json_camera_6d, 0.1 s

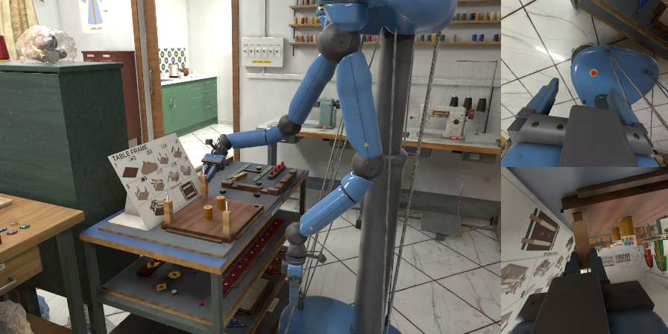R -191 47 1624, -34 72 -61, 92 12 -37, 23. L 151 430 1325, 0 95 31, 15 -30 94, 94. Base. Camera 1436, 0 -95 -30
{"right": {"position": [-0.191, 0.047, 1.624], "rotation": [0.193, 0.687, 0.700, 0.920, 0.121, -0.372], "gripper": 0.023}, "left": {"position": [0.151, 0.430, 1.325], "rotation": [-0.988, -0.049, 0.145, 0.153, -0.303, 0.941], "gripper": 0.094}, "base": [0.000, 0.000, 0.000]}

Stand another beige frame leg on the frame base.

{"right": {"position": [-0.191, 0.058, 1.628], "rotation": [0.194, 0.686, 0.701, 0.920, 0.121, -0.373], "gripper": 0.000}, "left": {"position": [0.151, 0.430, 1.325], "rotation": [-0.988, -0.049, 0.145, 0.153, -0.303, 0.941], "gripper": 0.094}, "base": [0.000, 0.000, 0.000]}
